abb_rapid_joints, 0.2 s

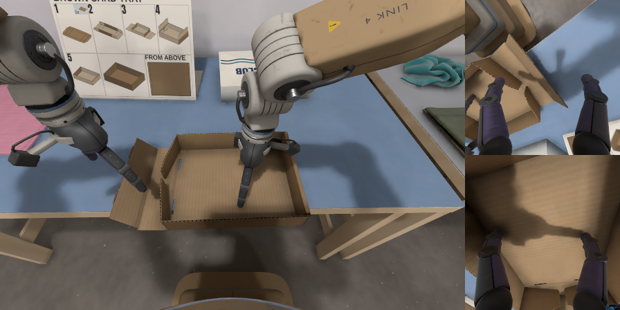R joints 122 -5 -122 95 -49 24 25, 375 -34 815, 1 7 -100, -97 22 0, 126, tips 0 -75 146, 0 74 146. L joints 132 36 -113 124 -72 25 55, 337 240 893, 1 -3 -100, 51 86 -2, 126, tips 0 75 146, 0 -74 147. Torso joints 372. Base. Head 0 52. Camera 109 1 1234, 62 0 -79, 0 -100 0
T_ROB_R: MoveAbsJ [122.5,-4.9,-121.8,95.4,-49.4,23.7,25.1], vmax, fine, tool0;
T_ROB_R: g_MoveTo 126.1;
T_ROB_R: Set_thumb [0.0,-75.0,146.1];
T_ROB_R: Set_index [0.0,74.3,146.3];
T_ROB_L: MoveAbsJ [132.3,36.0,-113.2,124.1,-71.6,25.3,55.5], vmax, fine, tool0;
T_ROB_L: g_MoveTo 126.1;
T_ROB_L: Set_thumb [0.0,74.9,146.1];
T_ROB_L: Set_index [0.0,-74.0,146.9];
Set_torso [372.5];
Set_base [0.0,0.0,0.0];
Set_head [0.1,51.9];

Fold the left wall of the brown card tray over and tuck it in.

T_ROB_R: MoveAbsJ [121.3,-5.0,-122.4,94.6,-48.8,23.9,24.3], vmax, fine, tool0;
T_ROB_R: g_MoveTo 117.5;
T_ROB_R: Set_thumb [0.0,-66.3,149.2];
T_ROB_R: Set_index [0.0,61.4,151.3];
T_ROB_L: MoveAbsJ [132.1,33.5,-113.3,123.3,-70.6,25.0,48.5], vmax, fine, tool0;
T_ROB_L: Set_thumb [0.0,74.4,146.1];
T_ROB_L: Set_index [0.0,-73.8,146.1];
Set_base [-0.2,0.0,0.0];
